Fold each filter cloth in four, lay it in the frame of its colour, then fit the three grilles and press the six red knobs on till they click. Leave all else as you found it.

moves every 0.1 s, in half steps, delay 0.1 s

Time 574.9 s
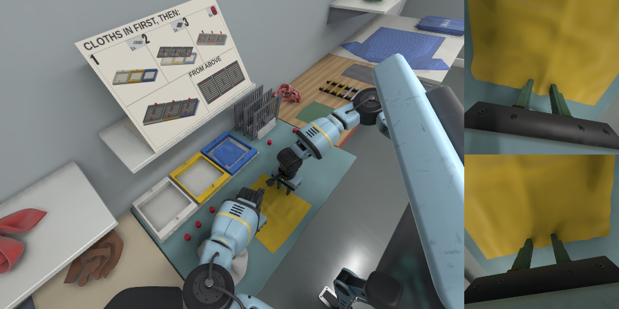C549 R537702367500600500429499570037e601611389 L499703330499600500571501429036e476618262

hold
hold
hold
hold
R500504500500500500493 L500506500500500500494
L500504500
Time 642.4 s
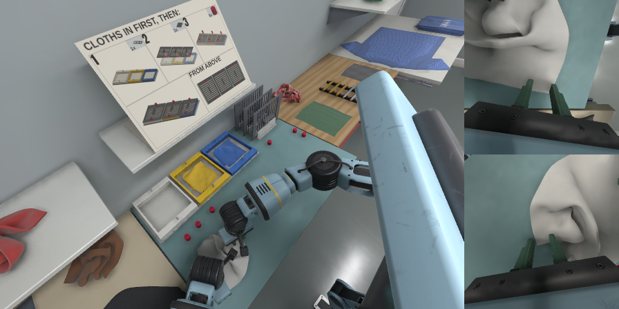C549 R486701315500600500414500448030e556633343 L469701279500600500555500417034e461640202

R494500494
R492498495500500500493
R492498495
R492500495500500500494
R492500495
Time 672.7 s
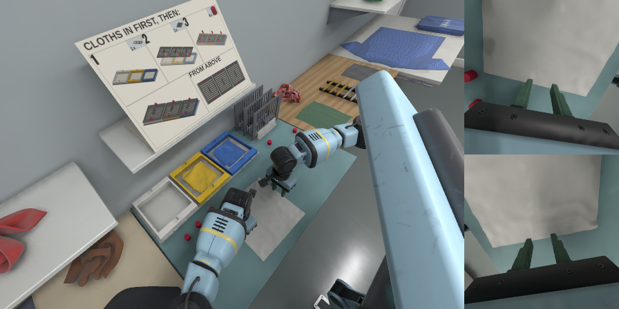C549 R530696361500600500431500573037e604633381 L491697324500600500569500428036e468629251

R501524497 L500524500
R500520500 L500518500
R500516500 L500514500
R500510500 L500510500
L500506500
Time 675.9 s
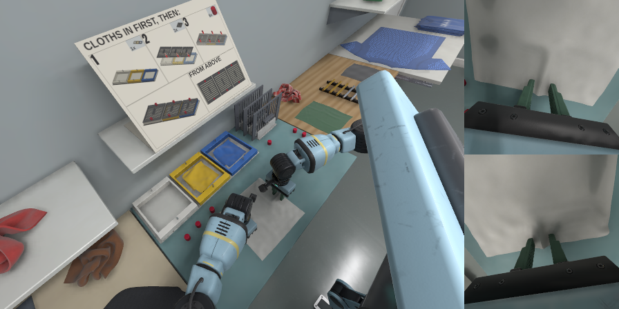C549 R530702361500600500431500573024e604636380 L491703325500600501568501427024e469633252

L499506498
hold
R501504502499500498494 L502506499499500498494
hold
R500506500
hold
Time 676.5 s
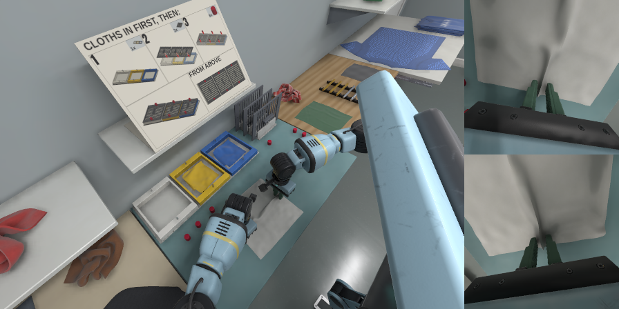C549 R530702361500600500431500573018e604636380 L491703325500600501568500427018e469633252

R502506499500500500494 L499504498500500500494
hold
R502504499 L500506500
hold
R500506500499500498496 L499506498499500498496
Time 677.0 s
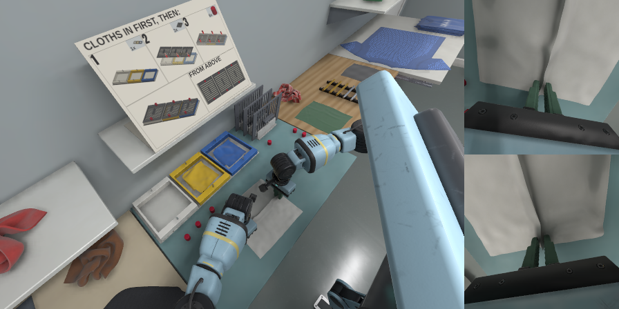C549 R530702361499600500431500573012e604636380 L491703325500600501568501427012e469633251

hold
R503506501500500500495 L500506500500498500495
hold
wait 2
R500504500 L501504497
R500502500 L501502497
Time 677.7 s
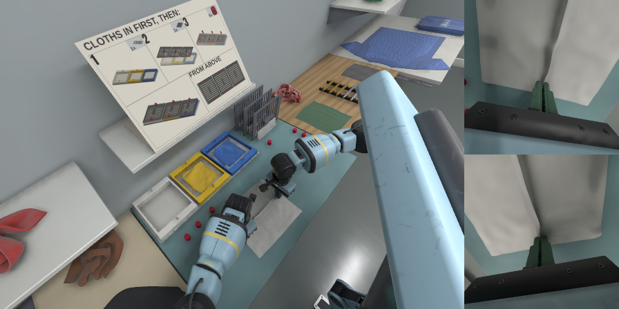C549 R530702361499600500431500573003e604636380 L491703325500600501569501427002e469633251

R502494499 L502492499
R502482499 L502482499497500499500
R502466499 L501466497
R502456499 L502456499
R502448499 L501448497
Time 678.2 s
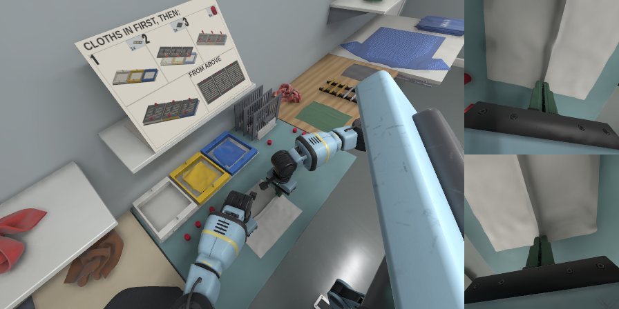C549 R530697361500600500431500573003e604634381 L491698324500600500569500427002e468631251

R502446499499500498500 L502446496500502500500
R501444497 L502444496
R502446496 L503446498
R504448495 L504448495
R506450494 L506450491e495468496
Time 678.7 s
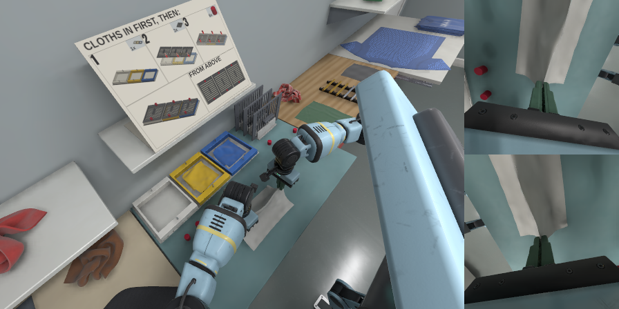C549 R531682360500600500431500573003e605628382 L492683323500600500568500427002e466624250

R510454486 L513454483498498501500
R513460480499498498500e502476503 L517458475
R517464475 L521464470499496498500
R520466471500496500500 L524466466499496498500
R522468467500496500500 L529470463500496500500
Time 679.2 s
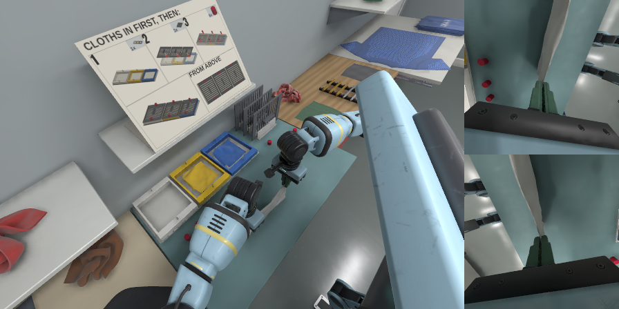C549 R534670355500600500430500572003e606622383 L496671317500600500570499428002e465617247

R525472468499496498500 L531472462498496501500
R528480466 L532480464
R533486465500498500500 L533486463500498500500
R536492463 L537492461
R538496460 L539496461e496492490
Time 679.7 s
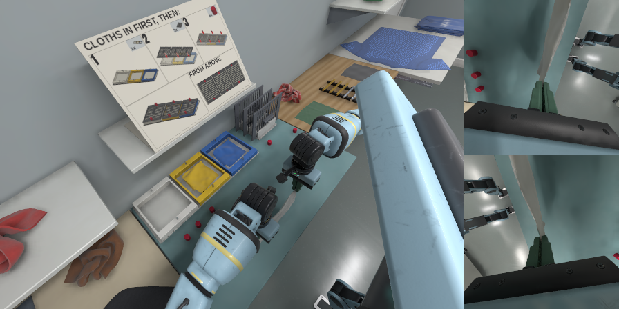C549 R542664346500600500428500570003e608620384 L505665307500600500572500430002e463615243

R539500461 L539500461
R539500461 L539502461
R541500460e508494502 L539500461
R541500460 L539500461
R538498462 L538500462
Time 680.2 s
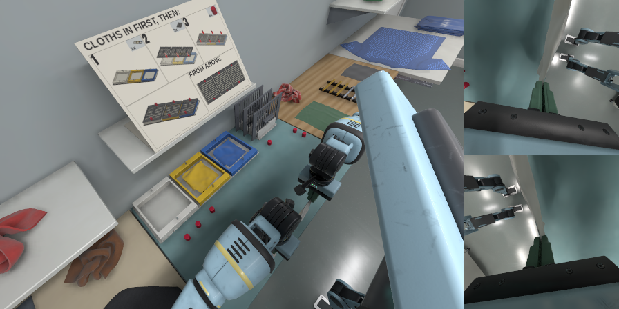C549 R553664335500600500428500570003e611619385 L516665296500600500572500430002e462614241

R534500467 L535500466
R526500474 L526500474
R520500483 L517500482
R511500491 L511500491
R504500495 L505500497
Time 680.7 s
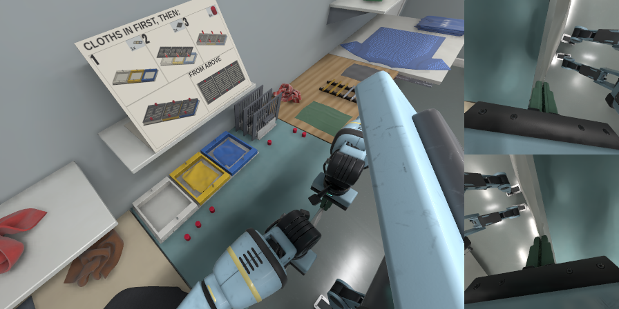C549 R561664328500600500428500570003e612619385 L523665289500600499572499430002e462614242

hold
hold
hold
R500502500 L499502498
R501504497 L501504497
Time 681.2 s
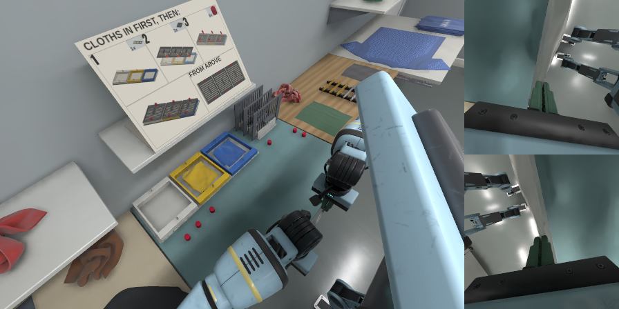C549 R561664328500600500428500570003e612619385 L524665289501600499572499430002e462614242

R501510494499500498500 L501510494
R501516490498500497500 L501518490499500498500
R501528487498500497500 L500528486
R502538485 L502538485497498499500e497518492
R501546487499498498500 L503546489497498499500e500520496
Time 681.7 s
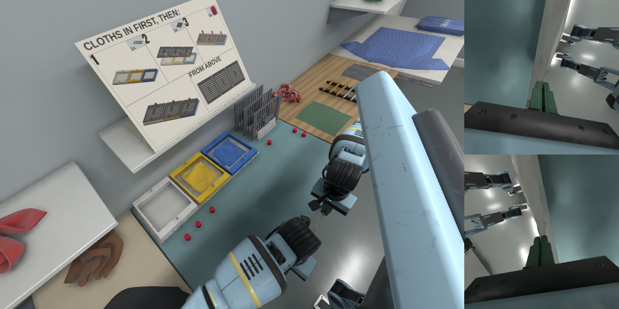C549 R561669325502600499428503570003e610621384 L524670286501600499572498430002e462617240

R502550492 L500550493499500498500
R501552497497500499500 L499550498
R498550501 L497548502
R494546509 L493546507
R488540515500500500500 L487540513499500498500
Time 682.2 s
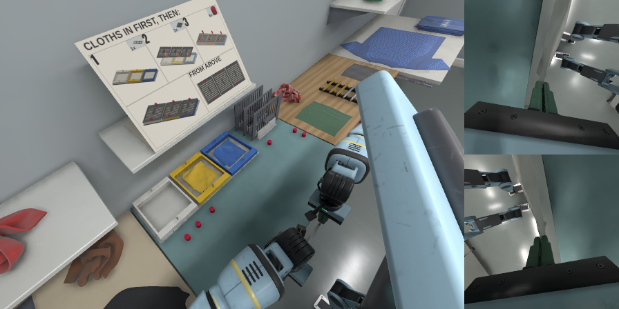C549 R561683324503600497428504569003e610630383 L524683285502600498572497431002e462624239

R479534520499500498500 L478532521498500497500
R472526527498500497500 L472526527
R468522532498500497500 L469524529498500497500
R468522532496500498500e494500499 L468520532498500497500
R466520533495500496500 L466518533495498496500
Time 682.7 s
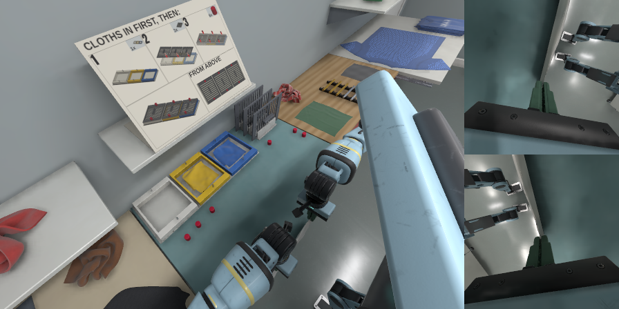C549 R554691331506600496428507569003e611634383 L517692292505600495572493431002e462629238

R466516533495500496500 L469516533494498494500
R467514530493500493500 L468514532493500493500
R469512529490500492500 L468510532492500491500
R469510529489500490500 L470508531491500489500e505498516
R469508529488500489500 L470508531490500487500
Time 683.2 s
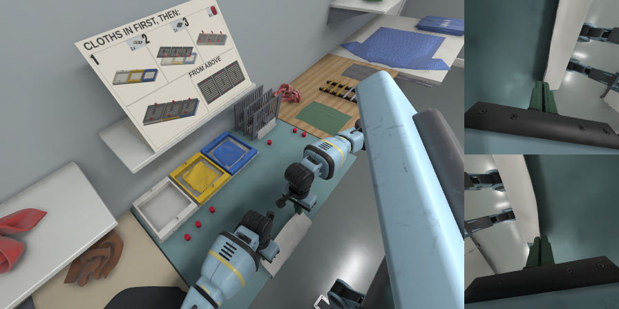C549 R544695340513598487429519568003e606635381 L507696302513598488571482432002e463631241

R468508532490500487500 L468508532488500489500
R468508532491500489500 L470508531488500489500
R469506529491500489500 L471506530491500489500
R472506527489500490500 L472504527491500489500
R474506526492500491500 L473504524492500491500
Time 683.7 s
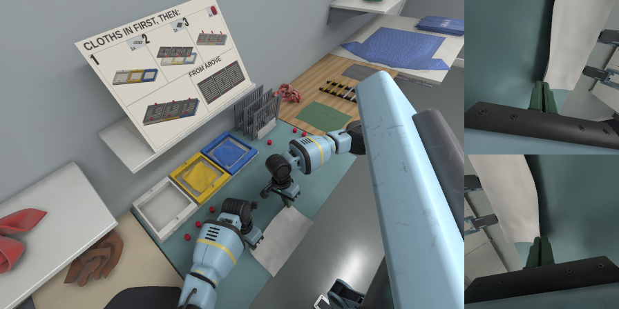C549 R537697348523595478432532566003e599636379 L499698309522595479568469434002e466632246

R477506524493500493500 L475506525493500493500
R478504521494500494500 L479504523494500494500
R479504520494500494500 L479504520494500494500
R479504520496500493500 L479504520494500494500
R479504520497500495500e470494486 L479504520494500494500
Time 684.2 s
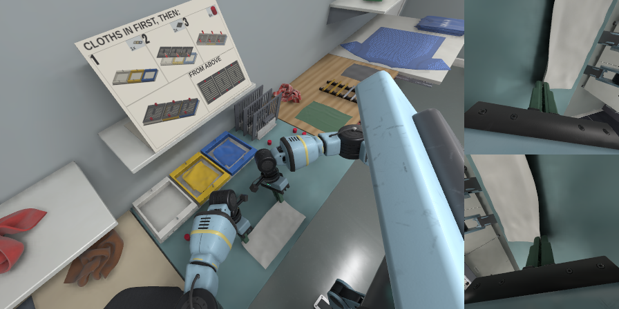C549 R530698354530591471435542563003e590637374 L492699316530591472566459437002e471634255

R478504518495500496500 L479502520495500496500
R481502519495500496500 L481502519495500496500
R487502513497500495500 L488502515495500496500
R489502509498500497500 L492502510
L494500506499500498500
